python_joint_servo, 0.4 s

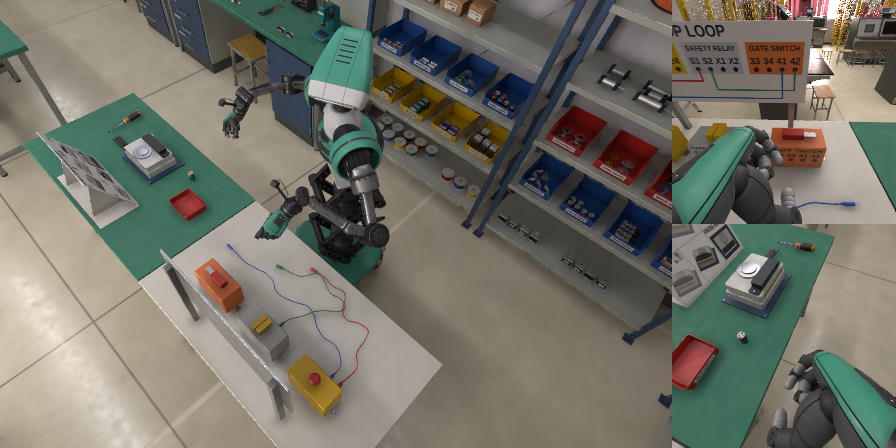R joints 32 58 -23 124 53 -95 111, 462 -236 225, 15 55 -82, 48 -77 -42, 15, tips 17 26 106, 17 68 108, 7 43 74, -10 40 66, -21 39 59. L joints -9 45 23 142 34 -85 81, 426 325 272, 43 -38 -82, -66 -75 0, 18, tips 16 -23 107, 17 -69 108, 6 -43 75, -10 -40 66, -21 -39 60. Torso joints 318. Base. Camera 467 1247 1566, -20 -55 -81, -96 28 5
right.servo_j([0.561, 1.007, -0.410, 2.156, 0.924, -1.663, 1.932])
right.gripper.move(0.015)
right.move_thumb(0.017, 0.026, 0.106)
right.move_index(0.017, 0.068, 0.108)
right.move_middle(0.007, 0.043, 0.074)
right.move_ring(-0.010, 0.040, 0.066)
right.move_little(-0.021, 0.039, 0.059)
left.servo_j([-0.153, 0.789, 0.398, 2.473, 0.590, -1.487, 1.414])
left.gripper.move(0.018)
left.move_thumb(0.016, -0.023, 0.107)
left.move_index(0.017, -0.069, 0.108)
left.move_middle(0.006, -0.043, 0.075)
left.move_ring(-0.010, -0.040, 0.066)
left.move_little(-0.021, -0.039, 0.060)
torso.move(0.318)
base.move(0.000, 0.000, 0.000)

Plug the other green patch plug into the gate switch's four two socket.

right.servo_j([0.564, 1.007, -0.409, 2.157, 0.925, -1.666, 1.933])
right.move_index(0.017, 0.069, 0.108)
left.servo_j([-0.431, 0.745, 0.235, 2.477, 0.132, -1.315, 1.492])
left.gripper.move(0.015)
left.move_thumb(0.017, -0.026, 0.106)
left.move_index(0.018, -0.064, 0.107)
left.move_middle(0.006, -0.043, 0.074)
left.move_ring(-0.010, -0.040, 0.067)
left.move_little(-0.021, -0.040, 0.060)
torso.move(0.317)
